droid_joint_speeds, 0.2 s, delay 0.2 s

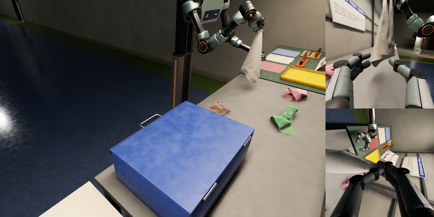R joints 28 1 113 68 -106 -38, 498 -38 1246, 12 88 -47, 10 46 88, 0, tips 0 2 142, 12 1 146, -12 4 148. L joints 7 16 64 117 -85 -19, 485 151 1003, 25 -96 14, -97 -26 0, 40, tips 0 29 145, 12 -28 146, -12 -29 146. Torso joints 849. Base. Camera 896 -1427 1458, -56 63 -54, 75 66 0

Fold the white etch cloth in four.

[0.00, 0.00, 0.00, 0.00, 0.00, 0.00, 1.00, 0.000, 0.000, 0.000, 0.000, 0.000, 0.000, 0.000, 0.000, 0.000, 0.00, 0.00, 0.00, 0.00, 0.00, 0.00, 0.68, 0.000, 0.000, 0.000, 0.000, 0.000, 0.000, 0.000, 0.000, 0.000, 0.000, 0.000, 0.000, 0.00]
